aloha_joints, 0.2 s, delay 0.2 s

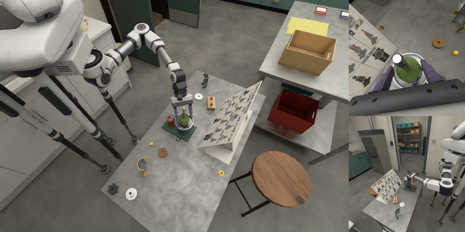R joints -59 97 98 123 74 44 23, 673 -145 160, 12 -61 -79, -98 -20 1, 67. Torso joints 679. Base. Camera 646 -635 928, -3 54 -84, 100 -2 -5
[-1.033, 1.690, 1.703, 2.139, 1.287, 0.766, 0.400, 0.61, 0.679, 0.000, 0.000, 0.000]

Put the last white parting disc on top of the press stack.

[-1.063, 1.722, 1.658, 2.157, 1.258, 0.781, 0.368, 0.61, 0.679, 0.000, 0.000, 0.000]
